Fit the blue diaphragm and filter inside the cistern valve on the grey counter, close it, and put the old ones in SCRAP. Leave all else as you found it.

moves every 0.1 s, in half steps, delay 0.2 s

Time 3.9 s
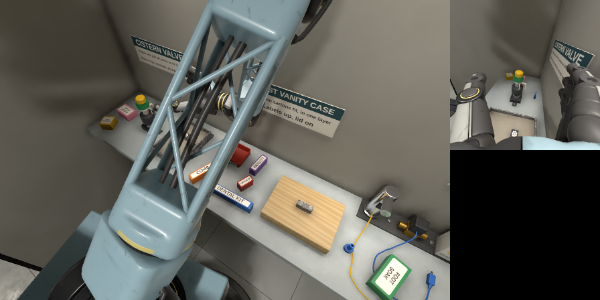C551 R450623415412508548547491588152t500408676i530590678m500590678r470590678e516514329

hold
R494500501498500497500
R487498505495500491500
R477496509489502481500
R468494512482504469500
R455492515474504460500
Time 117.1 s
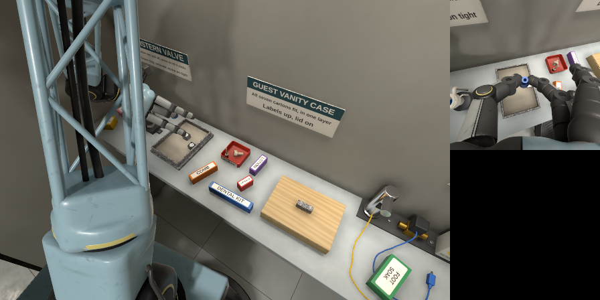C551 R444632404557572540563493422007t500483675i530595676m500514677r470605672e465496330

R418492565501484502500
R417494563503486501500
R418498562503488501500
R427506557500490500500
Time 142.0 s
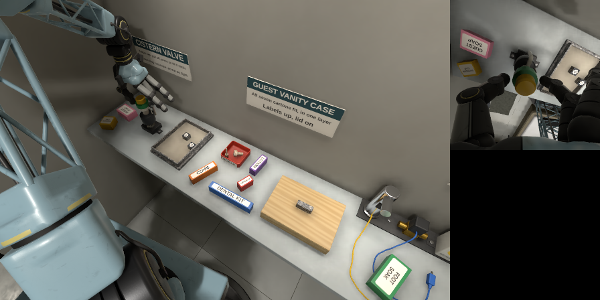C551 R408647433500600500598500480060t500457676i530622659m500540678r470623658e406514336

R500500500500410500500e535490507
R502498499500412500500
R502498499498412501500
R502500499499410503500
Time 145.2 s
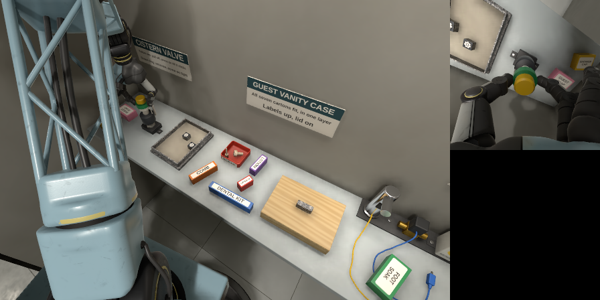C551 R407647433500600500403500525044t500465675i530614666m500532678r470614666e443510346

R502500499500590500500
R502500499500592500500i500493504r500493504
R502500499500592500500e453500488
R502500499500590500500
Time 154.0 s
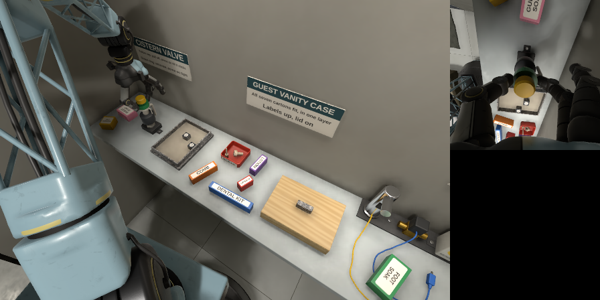C551 R407648434499600500552500585042t500466675i530595676m500532677r470595676e421510340

R503498498500538500500
R503498498500538500500
R503498498499538498500
R503498498499538498500
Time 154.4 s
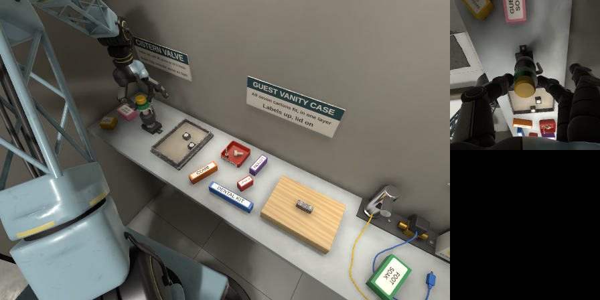C551 R407648434499600500575500566042t500466675i530595676m500532677r470595676e417511340

R503500498500538500500
R503498498500538500500
R503498498499536498500e475506494
R502498499499536498500
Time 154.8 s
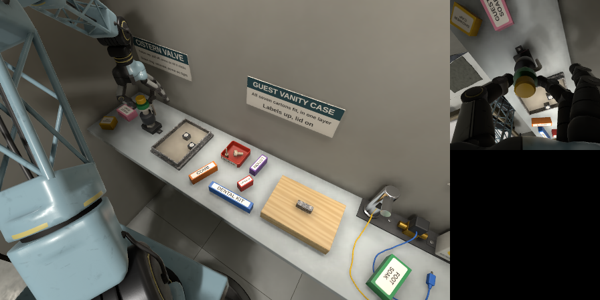C551 R407648434500600500591500541042t500466675i530595676m500532677r470595676e414512339

R502498499500538500500
R503498498500538500500
R502500499500538500500
R502500499499540498500
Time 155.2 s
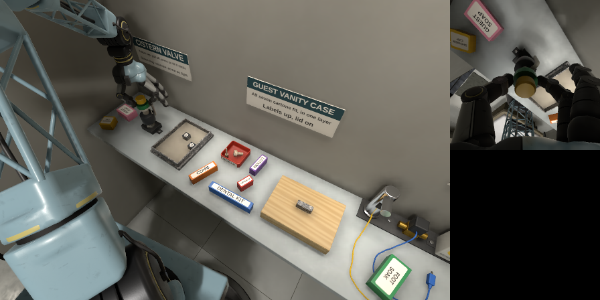C551 R408648434500600500599500514042t500466675i530595676m500532677r470595676e409513338

R502498499499540498500
R501500497500540500500
R501500497500540500500
R500498500500488500500
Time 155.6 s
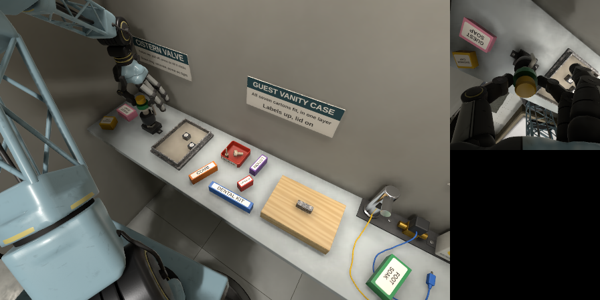C551 R408648434500600500599500485043t500466675i530595676m500532677r470595676e406515337

R501500502
hold
hold
R501498502500498500500
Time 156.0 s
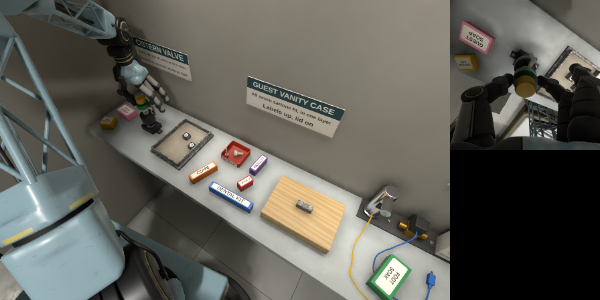C551 R408648434500600500599500484042t500466675i530595676m500532677r470595676e406514337

Rt500519494m500469489
Rt500502500m500497500
R500500500t500499500m500500501
R500500500m500501500
Rt500500499
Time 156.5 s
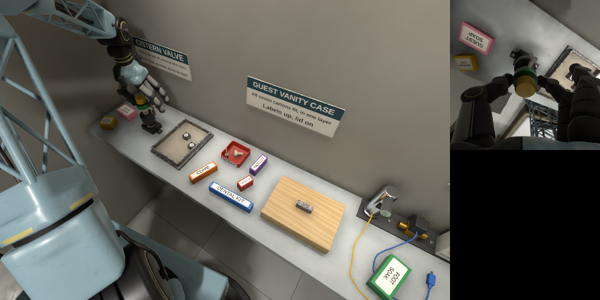C551 R408647434500600500599500483044t500465675i530595676m500533678r470595676e406514337

Rt500500499m500500499
Rt500496500m500503500
Rt500493501i500514492m500506500r500514493
Rt500492501i500519489m500506500r500517491
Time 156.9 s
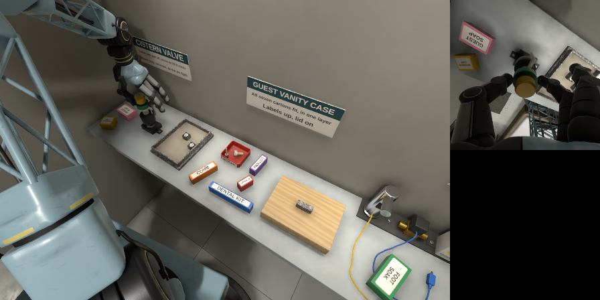C551 R408648434500600500599500484048t500463675i530595676m500535678r470595676e406514337

Rt500496501i500520488m500504500r500520488
R500492500t500499500i500517488m500501500r500516489
R502478499i500512491r500512490
R502462499r500508494
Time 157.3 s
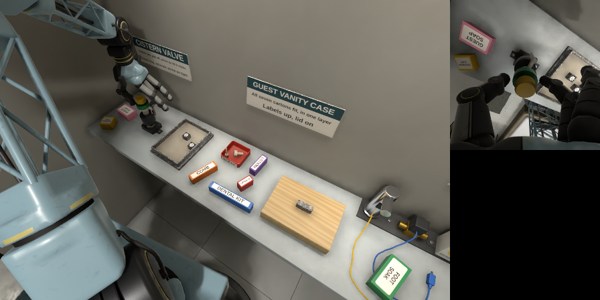C551 R408647434500600500599500484060t500457676i530614665m500541678r470614666e406514337

R502450496502498499500i500504497
R503444489506492499500r500503498
R507444473513486499500i500501499
R511448459518480499500
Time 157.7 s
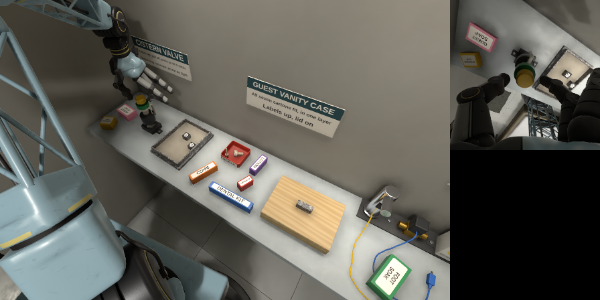C551 R408639433501600501599500486060t500457676i530624657m500540678r470624657e407511334

R512454449521476499500
R514460445522474498500
R516464444523474500500
R515468447522476501500
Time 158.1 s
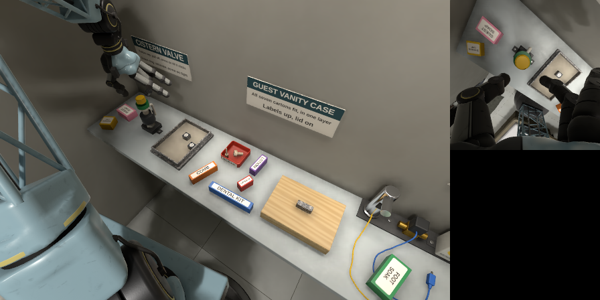C551 R410628425500599515600500502060t500457676i530623658m500540678r470625657e412497320

R513474455520476502500
R509480464518478503500
R508484474515482502500
R505490485508490502500
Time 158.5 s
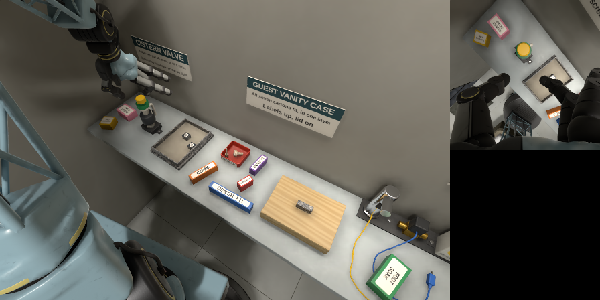C551 R413622414494595531598500520060t500457676i530623658m500540678r470624657e423485304

R503496494504496502500
hold
hold
hold
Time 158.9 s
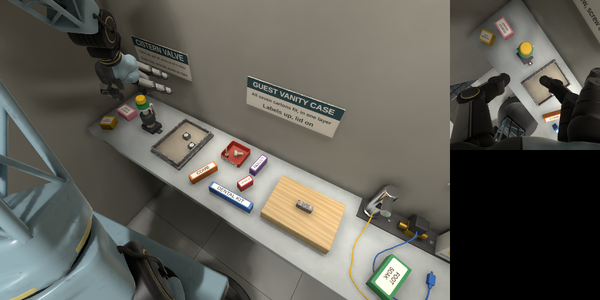C551 R414620412490593536596500527060t500457676i530623658m500540678r470624657e430481298

hold
R500500500
hold
hold
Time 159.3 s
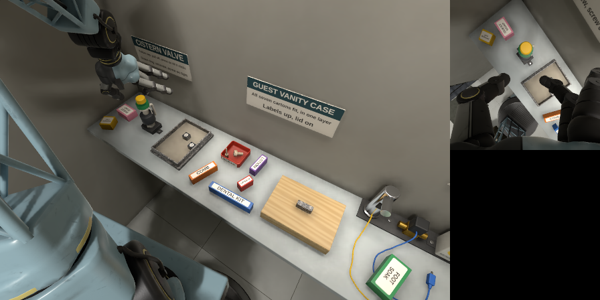C551 R414620412490593536596500527060t500457676i530623658m500540678r470624657e430481298

hold
hold
hold
hold
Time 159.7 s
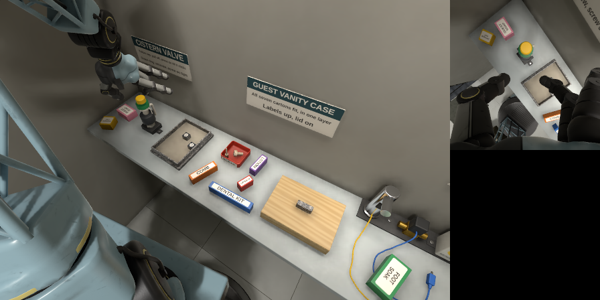C551 R414620412490593536596500527060t500457676i530623658m500540678r470624657e430481298

done
